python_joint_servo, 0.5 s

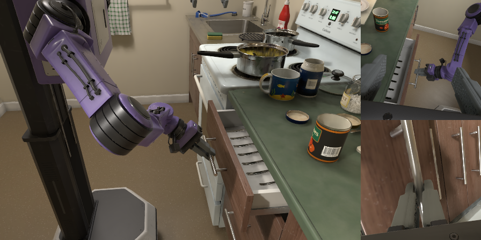R joints 53 52 74 119 -35 91 166, 456 -206 794, 76 -17 -63, -64 0 -77, 12. L joints 143 48 44 107 17 -53 119, 485 57 1222, 3 -89 -46, -100 -6 3, 94. Torso joints 795. Camera 296 -871 1343, 8 85 -52, 100 -10 0
right.servo_j([0.932, 0.915, 1.292, 2.073, -0.611, 1.596, 2.896])
right.gripper.move(0.012)
left.servo_j([2.495, 0.837, 0.766, 1.875, 0.289, -0.928, 2.074])
left.gripper.move(0.094)
torso.move(0.795)

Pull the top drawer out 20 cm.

right.servo_j([0.842, 0.978, 1.217, 2.243, -0.787, 1.765, 2.869])
right.gripper.move(0.000)
left.servo_j([2.495, 0.839, 0.765, 1.879, 0.287, -0.924, 2.071])
torso.move(0.797)
